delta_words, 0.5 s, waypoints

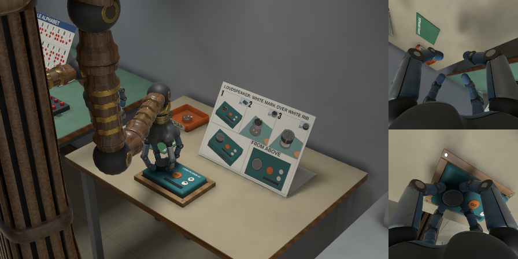R -141 1221 1816, 0 100 0, 50 0 -87, 56, tips 0 -38 179, 37 -3 178, 2 37 179, -39 2 179. L -337 1124 2025, 31 86 41, -62 51 -60, 72, tips 0 46 179, 46 0 179, 0 -46 179, -46 0 179. Base. Camera 1286, -1 51 86, 100 2 0

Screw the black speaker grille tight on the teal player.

R right 1 up 21 near 3 cw 1 open 30t500483500i520503500m498517500r484498500 L right 0 open 1t500500500i500500500m500500500r500500500 B500500500
